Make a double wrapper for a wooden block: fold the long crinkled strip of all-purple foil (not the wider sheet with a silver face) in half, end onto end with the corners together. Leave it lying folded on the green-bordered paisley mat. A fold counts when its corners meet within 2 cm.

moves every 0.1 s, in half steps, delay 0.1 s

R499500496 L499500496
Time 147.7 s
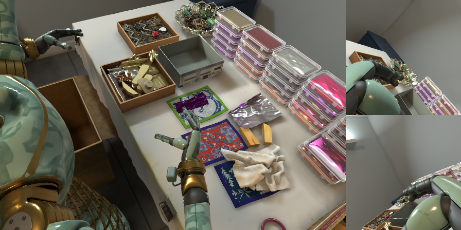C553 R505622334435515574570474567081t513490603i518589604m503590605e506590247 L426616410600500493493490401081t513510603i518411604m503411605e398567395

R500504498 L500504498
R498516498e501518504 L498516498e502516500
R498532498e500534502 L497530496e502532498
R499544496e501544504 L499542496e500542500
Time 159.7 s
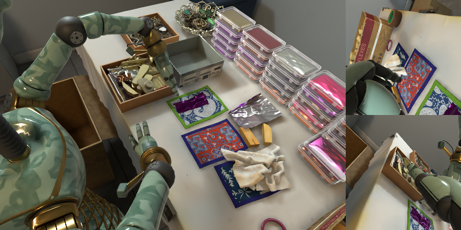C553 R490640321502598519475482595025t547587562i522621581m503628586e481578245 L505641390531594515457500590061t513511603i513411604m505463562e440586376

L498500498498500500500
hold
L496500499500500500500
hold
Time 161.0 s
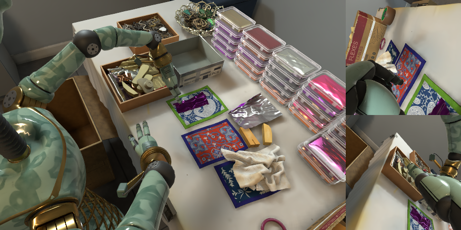C553 R490641321502598519475482595025t547587562i522621581m503628586e481578245 L511659393531594513461500592053t513507604i513418606m505463562e449604382

L513564506500502500500t500494502i500504501m500500499
L507556503t500486502i500512502m501500497
L500544502t500478501i500520501
L496534499t501480500i501518500m500500497
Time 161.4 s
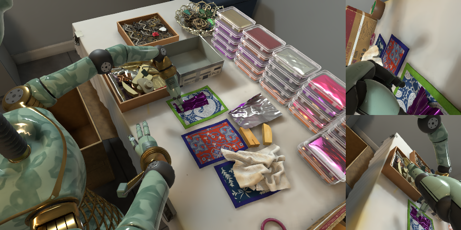C553 R490640321502598519475482595025t547587562i522621581m503628586e481578245 L515673395530594512462500593038t513496607i513427608m505463561e452619382

L495524497t501486499i501512499m500500497
L495516495t499511498i499489498m500500503
L495510495t499519498i499481498
Lt500526497i499472497
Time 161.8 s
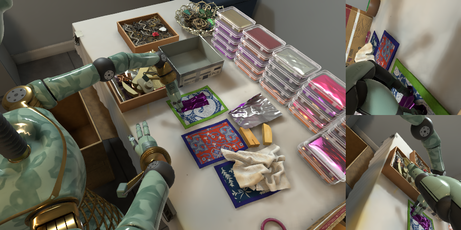C553 R490640321502598519475482595025t547587562i522621581m503628586e481578245 L515678395531594513462500593022t512485606i513438607m505463560e452623382

R500502500 L495506497t501523497i500474496
Lt501518497i500481496
Lt502513497i501489497
Li501496499
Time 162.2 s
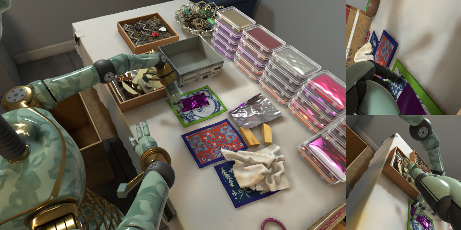C553 R490641321502598519475482595025t547587562i522621581m503628586e481578245 L515678395531594513462500593061t511510603i512408603m505463562e452624382

L491500497t502497501i500506502
Lt501480505i500521506m500500499
Lt501466504i501535505m500500497
L493504497t502457500i502542500
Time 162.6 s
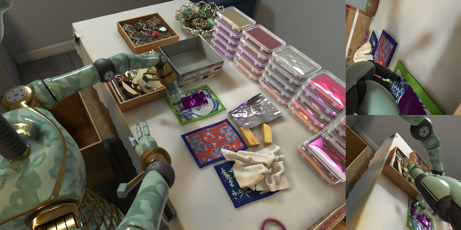C553 R490641321502598519475482595025t547587562i522621581m503628586e481578245 L515678395531594513462500593052t511505605i512417606m505463562e452622382

L495500497t503469498i502530498m500500497
Lt503484497i502516497m500500497
Lt504468486i505529486
Lm500500498
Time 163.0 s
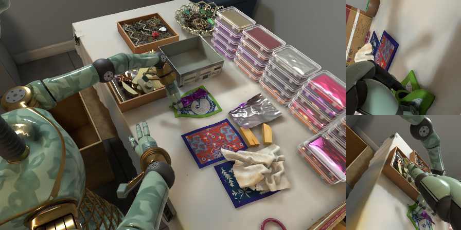C553 R490641321502598519475482595025t547587562i522621581m503628586e481578245 L515678395531594513462500593003t513473605i514452605m505462558e452623382

Lt503474488m500500498
Li504520489m500500498
Lt503475489i504520490m500500498
Lt502482493i503514494
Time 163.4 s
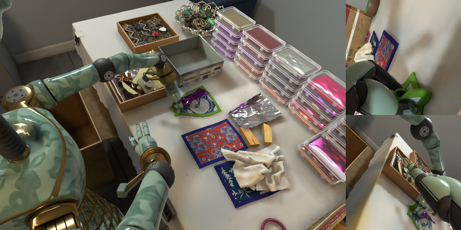C553 R490641321502598519475482595025t547587562i522621581m503628586e481578245 L515678395531594513462500593000t513469604i514456604m505460555e452622382

L491502495t501487496i502509497
L487504492499500504500t501490497i501505498m500502500
L480504487496502511500t500492498i500503499m500502500
L471504480492502515500t500494499i500502500m500502500
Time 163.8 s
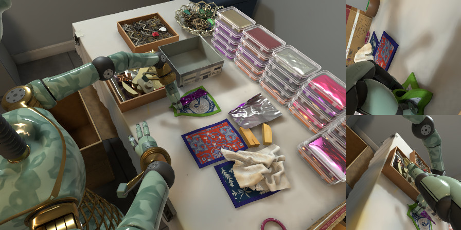C553 R490641321502598519475482595025t547587562i522621581m503628586e481578245 L514678395529595512462500593000t513470604i514455604m505461554e452621382

L460506476491500522500t500496499i500501500m500502501
L454504475490500526500m500502502
L456502476490500528500m500501503
L463498479490500526500t501498500i500500499m500500502
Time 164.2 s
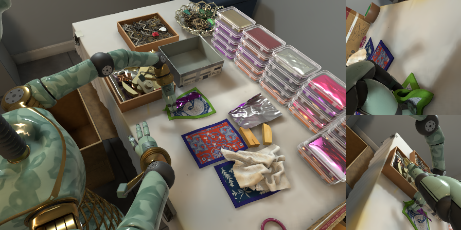C553 R490641321502598519475482595025t547587562i522621581m503628586e481578245 L506678390513599505463500593000t511470604i514454605m505463555e452616382

L469488484493500519500t501509502i499489502m500500502
L480476489495500509500t501503500i499495500m500499503
L493466495500500500500t501512500i500487500m500499503
L506462499503500493500t501502499i500499499m500500502
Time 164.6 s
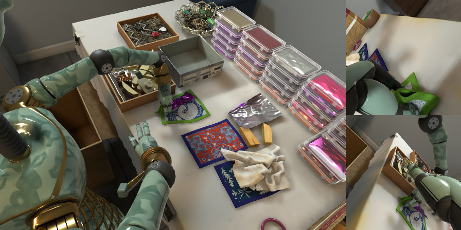C553 R490641321502598519475482595025t547587562i522621581m503628586e481578245 L501674387502600501463500593007t512474605i513447606m505462559e452612381

L515464504504500487500t500509500i500492500m500500502
L519470507506500485500t500503500i500497500
L519476507506500485500t500506500i500494500m500500501
L515482506506500487500t500501500i500499500
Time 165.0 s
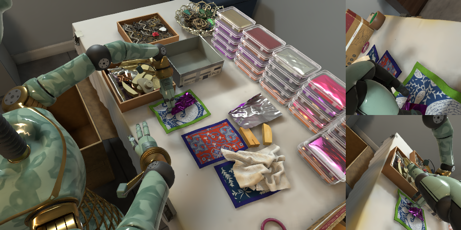C553 R490641321502598519475482595025t547587562i522621581m503628586e481578245 L506667389511599505463500593018t513482605i513440606m505462561e451609381

L509486505504500489500m500501501
L504492501
L500496498m500501501
L497500496500500498500
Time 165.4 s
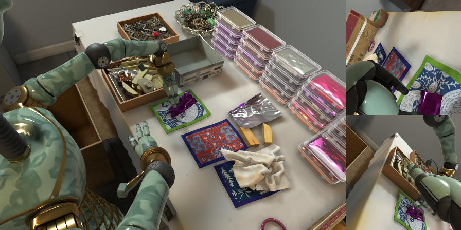C553 R490641321502598519475482595025t547587562i522621581m503628586e481578245 L509665390517598507463500593019t513483605i513439606m505463562e451609381

L495500497
hold
hold
hold
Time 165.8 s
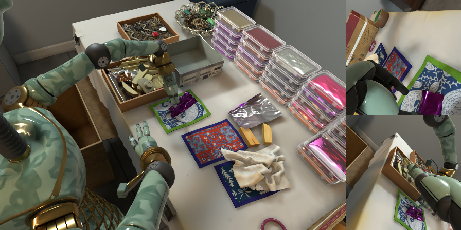C553 R490641321502598519475482595025t547587562i522621581m503628586e481578245 L509665390518598507463500593019t513482605i513439606m505464562e451608381

L498502500502496498500
L505506503505490495500
L511510508506482489500
L516514512510476484500
L518514515512472484500
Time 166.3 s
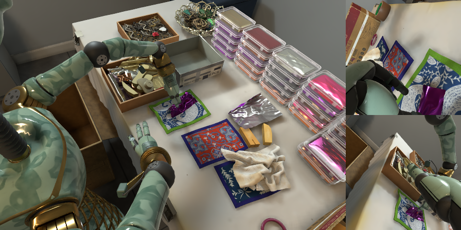C553 R490641321502598519475482595025t547587562i522621581m503628586e481578245 L511666392523597513453499589019t513482605i513439606m505464562e449605381

L521514517512470484500
L523516517511470482500
L520518515511472482500
L514520512508478489500
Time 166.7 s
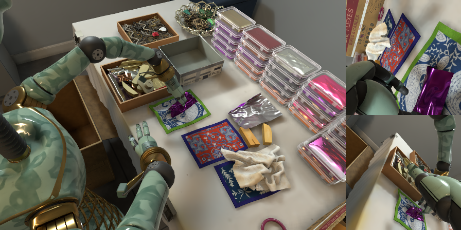C553 R490641321502598519475482595025t547587562i522621581m503628586e481578245 L517670396530592527435499576019t513482605i513439606m505464562e448603382

L509522509505486493500
L505524503503492495500
L500526500
L498522498
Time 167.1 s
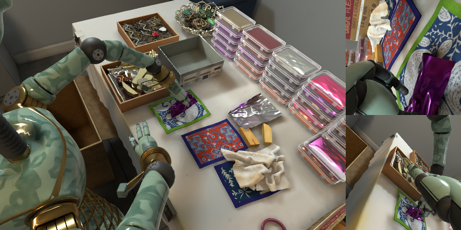C553 R490641321502598519475482595025t547587562i522621581m503628586e481578245 L519675398531589533428500569019t513482605i513439606m505464562e449606383

L496518499500500498500
L496512499
L498508498
hold
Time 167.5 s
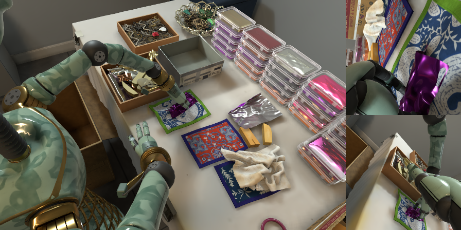C553 R490641321502598519475482595025t547587562i522621581m503628586e481578245 L519678398532589533428500569019t512482605i513439606m505464562e449608384

hold
Li500499500
Lt502500500
L496504499t502500499
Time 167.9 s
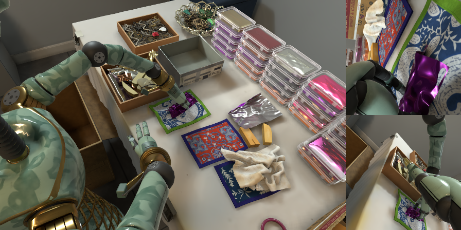C553 R490641321502598519475482595025t547587562i522621581m503628586e482578245 L519678398532589533428500569019t512483605i513439605m505464562e449609384

R501506504500498500500 L493504497498500502500
R503514510502496500500 L489504494495500505500
R509524517504492501500 L478504487490502512500t502501500
R514534526504488501500 L467504481484502517500e506492489
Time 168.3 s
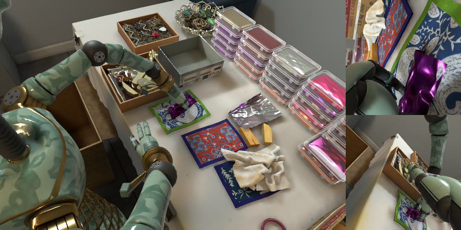C553 R491644323501598520472481594025t547587562i522621581m503628586e486580247 L517678397529591530428500569019t512482604i512438605m505464562e449607383

R519542534506486501500 L458504476479504519500i501500500e506492489
R522548537507486503500 L452504475477504524500t503501501e505494493
R522552537507484503500 L449506473476504526500
R522552537508484501500 L449506471476506526500
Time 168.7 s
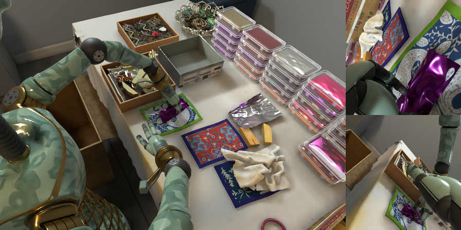C553 R496654331496597524462476589025t547587562i522621581m503628586e499590255 L508678391515598514429501571019t512482604i512438605m505464562e449604382

R522550539508484501500 L449506469476506528500t503502501
R522550539507484503500 L451506469476508528500i501501500
R517550536507486503500 L453508471476508528500t504502500
R511548535506488501500 L455508470478508526500t504502500
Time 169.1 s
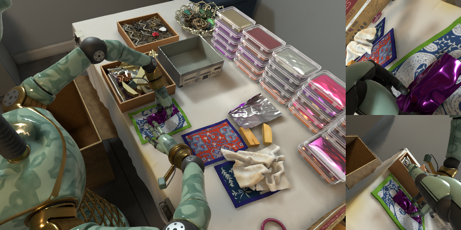C553 R501665340491595529452471583025t547587562i522621581m503628586e507604264 L498678385496600496433500574019t512483604i513439605m505464562e449604381

R503544532506492501500 L457508472479510523500
R494542527504496501500 L464508475481508521500
R491536524504498501500 L473508482486506516500
R491528520504498501500 L480508487494504511500
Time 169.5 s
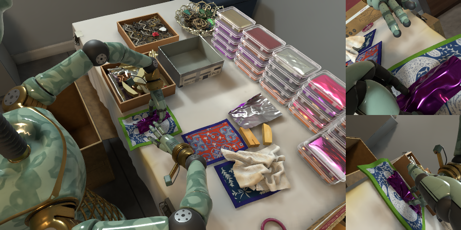C553 R501675346488594531448467579025t547587562i522621581m503628586e509614270 L492678380481597484437500578019t515483604i513439605m505464562e450607382

R492520513 L487508492497502505500t500501501i499499501
R493512507 Lt499500500
R496506503500500500500 Lt498495499i500504499m500500499
Lt499491498i501508498m500500497
